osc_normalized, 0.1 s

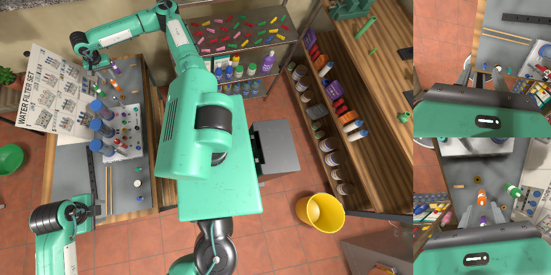R 524 -529 1048, 0 0 -100, 98 21 0, 42. L 465 118 1130, 0 0 -100, 11 -99 0, 50. Base. Camera 73 113 1836, -2 -31 -95, -99 10 -1

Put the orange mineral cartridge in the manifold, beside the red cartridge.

[-0.001, 0.002, -0.091, 0.000, 0.000, 0.000, 0.24, 0.000, 0.000, 0.000, 0.000, 0.000, 0.000, 0.10, 0.000, 0.000, 0.000]
